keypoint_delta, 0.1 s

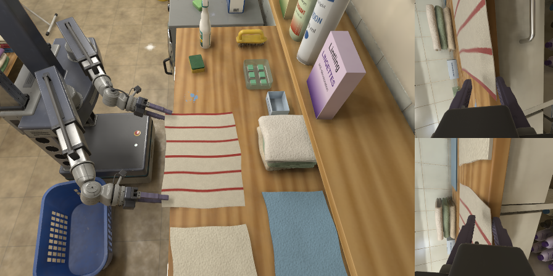R -153 875 274, 92 39 4, -39 92 -1, 28. L -170 875 644, 92 39 -10, -39 92 -1, 40. Camera 1769, 0 86 52, 100 0 0

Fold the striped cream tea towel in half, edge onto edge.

R499496500490519500513468501 L499496500517458501485531500
